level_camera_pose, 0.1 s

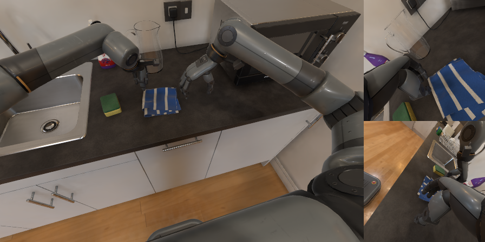R 58 412 444, 8 100 2, -99 9 -10, 62, tips 17 8 124, 27 86 125, 6 86 125, -16 86 121. L -156 437 520, 1 100 -4, 10 -4 -99, 20, tips 17 -28 123, 25 -65 125, 6 -65 125, -14 -66 121. Camera 515, 0 80 60, 100 0 0
R515603361508600502401509490062t500500500i500500500m500500500r500500500 L461609380501600496510496401020t500500500i500500500m500500500r500500500

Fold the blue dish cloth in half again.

R514603361508600502401509490062m500501500r500499500 L459601372501600494510494401020
